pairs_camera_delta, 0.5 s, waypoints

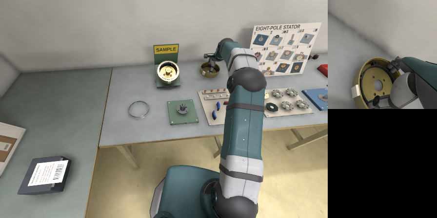R 311 -260 890, -2 67 74, 17 -73 66, 90, tips 17 18 126, 20 123 110, 5 122 113. Base. Head 14 55. Camera 1409, 0 -57 -82

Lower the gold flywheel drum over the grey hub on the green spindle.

position x=-3 y=-8 z=-13 rotation rx=-1.5 ry=-0.3 rz=+0.5 grip=+6 thumb thumb_x=+6 thumb_y=-72 thumb_z=-46 index index_x=+3 index_y=+29 index_z=-28 middle middle_x=-7 middle_y=+35 middle_z=-28 | base forward=+0 left=+0 turn_left=+0.0
